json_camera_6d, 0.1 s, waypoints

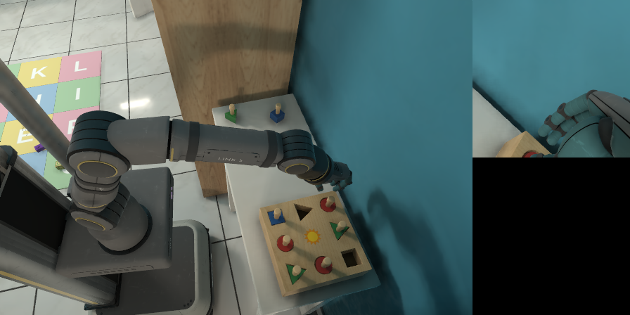R 210 66 681, 4 55 83, 99 -16 6, 20, tips 12 23 104, 20 55 106, 5 55 105. Base. Camera 725, -3 -55 -84
{"arm": {"position": [0.210, 0.066, 0.681], "rotation": [-0.165, -0.820, 0.548, 0.985, -0.160, 0.058], "gripper": 0.020, "thumb": [0.012, 0.023, 0.104], "index": [0.020, 0.055, 0.106], "middle": [0.005, 0.055, 0.105]}, "base": [0.000, 0.000, 0.000]}

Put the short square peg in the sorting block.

{"arm": {"position": [0.175, -0.041, 0.749], "rotation": [-0.258, -0.803, 0.538, 0.965, -0.235, 0.112], "gripper": 0.032, "thumb": [0.013, 0.017, 0.104], "index": [0.020, 0.061, 0.106], "middle": [0.005, 0.061, 0.105]}, "base": [0.000, 0.000, 0.000]}
